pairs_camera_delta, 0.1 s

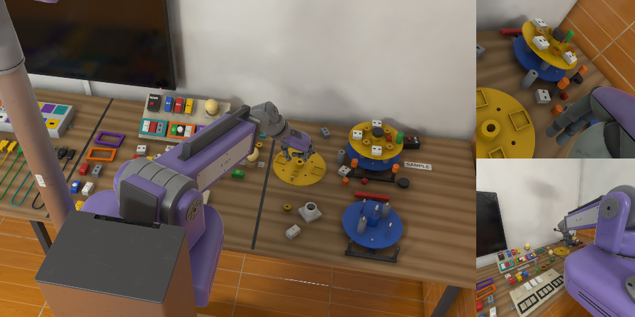R 186 -5 1658, 1 69 72, 100 -8 6, 33, tips 15 23 122, 24 72 123, 6 72 123, -9 31 78, -19 32 71. Base. Camera 1312, 0 -69 -72

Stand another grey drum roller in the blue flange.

position x=-65 y=-19 z=+19 rotation rx=+0.0 ry=-0.7 rz=+0.0 grip=+1 thumb thumb_x=+0 thumb_y=+0 thumb_z=+0 index index_x=+0 index_y=+0 index_z=+0 middle middle_x=+0 middle_y=+0 middle_z=+0 ring ring_x=-1 ring_y=+1 ring_z=+0 little little_x=+1 little_y=+0 little_z=+0 | base forward=+0 left=+0 turn_left=+0.0
